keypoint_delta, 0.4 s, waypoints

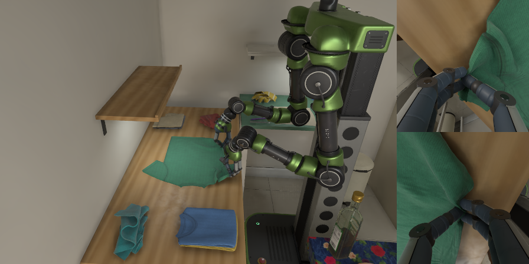R 124 857 1317, 3 100 0, 96 -2 26, 0, tips 0 -8 145, 12 4 147, -12 3 147. L 148 851 1067, 3 100 -1, -67 2 74, 0, tips 0 7 145, 12 -3 147, -12 -3 146. Base. Camera 891, 0 51 86, 100 1 0

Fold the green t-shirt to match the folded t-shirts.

R485477502516500497524496500t500524487i500482490m500481490 L480467501522501499521498498t500476486i500520489m500518490 B500500500
